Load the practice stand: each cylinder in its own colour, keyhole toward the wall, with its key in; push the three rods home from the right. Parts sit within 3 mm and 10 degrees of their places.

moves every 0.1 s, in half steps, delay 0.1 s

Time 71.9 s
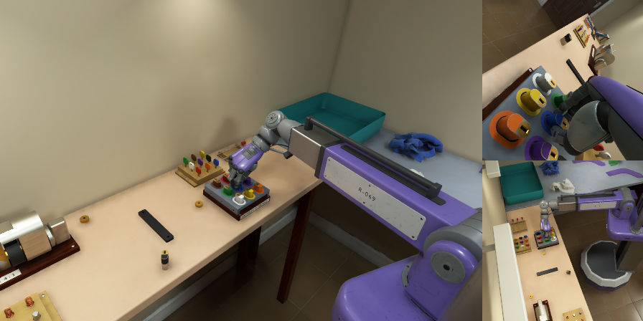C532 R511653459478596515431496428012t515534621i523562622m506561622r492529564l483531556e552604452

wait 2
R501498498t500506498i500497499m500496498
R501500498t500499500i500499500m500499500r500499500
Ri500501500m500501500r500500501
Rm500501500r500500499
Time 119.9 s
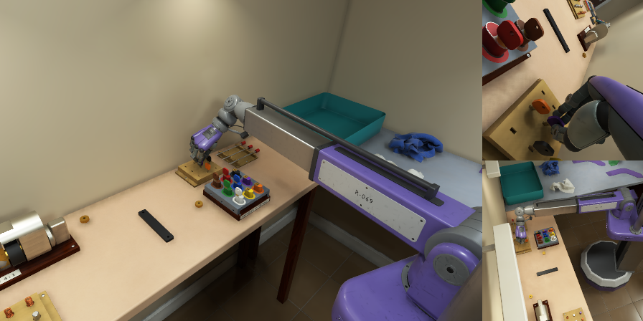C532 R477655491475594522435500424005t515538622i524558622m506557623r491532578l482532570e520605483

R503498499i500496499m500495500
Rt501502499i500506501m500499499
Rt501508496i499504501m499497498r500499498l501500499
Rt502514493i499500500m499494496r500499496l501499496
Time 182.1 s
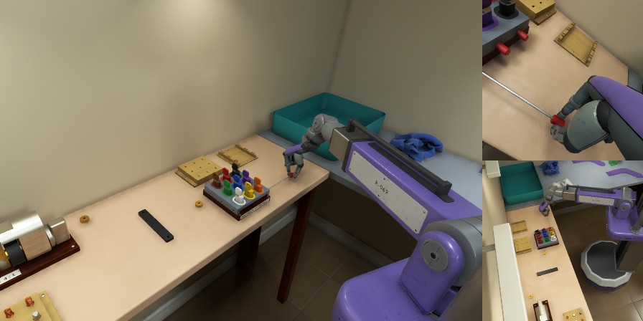C532 R563661491509598480431521569000t515536622i516560622m507533570r493529564l483531557e588606461

hold
hold
hold
hold
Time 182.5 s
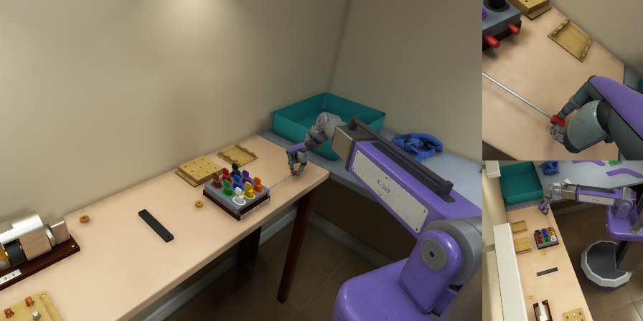C532 R565661493509598480431521569000t515536622i516560622m507533570r493529564l483531557e589605462

hold
R502498501500502500500
R501500498
R497500496
R495498493
R494498490
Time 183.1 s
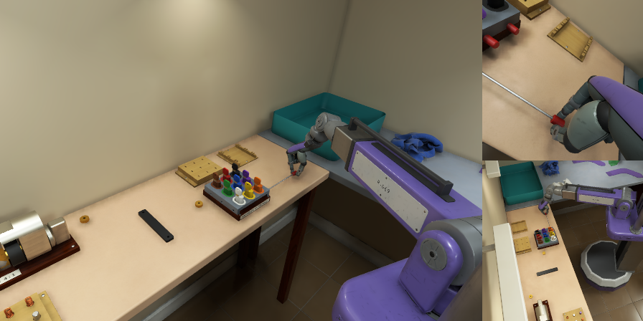C532 R565661493509598480432521570000t515536622i516560622m507533570r493529564l483531557e588606461

R492498489
R492498489
R491498491
R493498492
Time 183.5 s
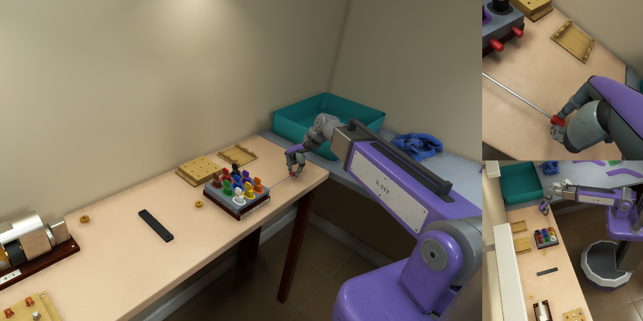C532 R563661491509598480432521570000t515536622i516560622m507533570r493529564l483531557e587606459

R493498492
R495498493
hold
hold
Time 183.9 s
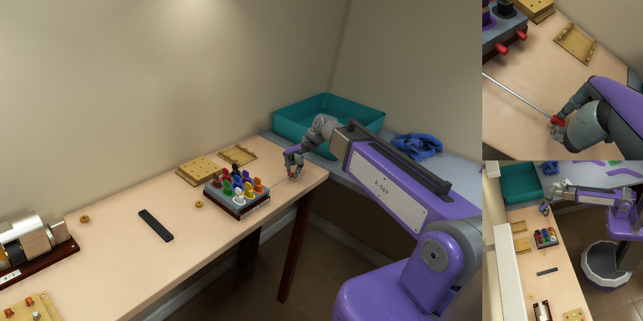C532 R562661489509598480432521570000t515536622i516560622m507533570r493529564l483531557e586605458

R499498497
R491498488
R481498476
R469498465
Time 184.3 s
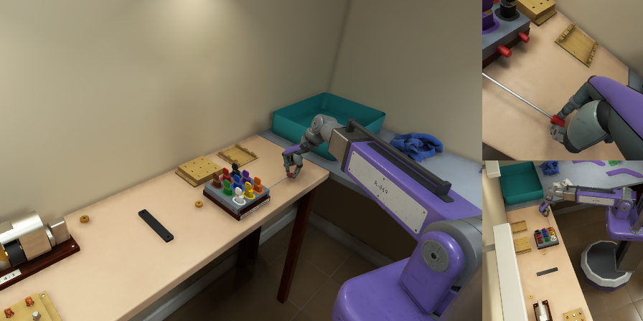C532 R560661487509598480432521570000t515536622i516560622m507533570r493529564l483531557e584605456

R460500456
R454500450
R452498446
R452498446499500502500
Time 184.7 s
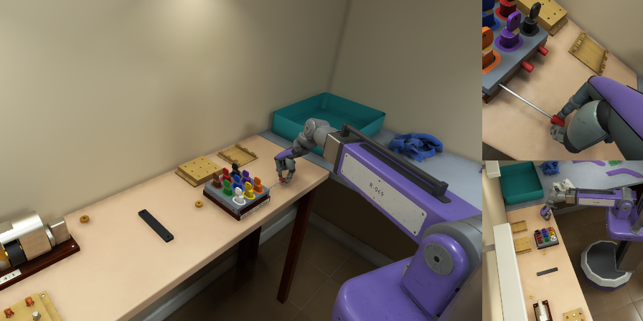C532 R550661478509598480432521570000t515536622i516560622m507533570r493529564l483531557e577605448

R453498449
R459498455
R463498459
R471498466
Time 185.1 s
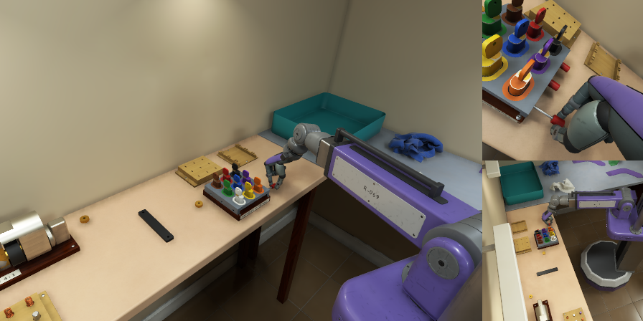C532 R541661469509598480432521570000t515536622i516560622m507533570r493529564l483531557e570605439

R476500473
R483500482
R489498487
R495498493
